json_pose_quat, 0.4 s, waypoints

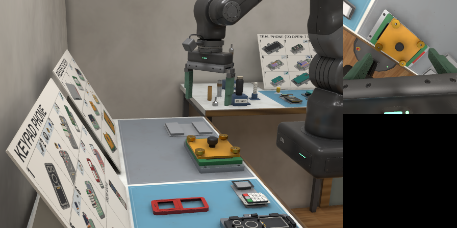R 441 19 179, 1 0 -100, 69 -72 0, 110. Base. Camera 717 1020 424, -17 -95 -27, -99 17 2
{"arm": {"position": [0.441, 0.019, 0.179], "rotation": [0.001, -0.928, -0.373, -0.004], "gripper": 0.110}, "base": [0.000, 0.000, 0.000]}

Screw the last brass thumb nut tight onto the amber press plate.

{"done": true}
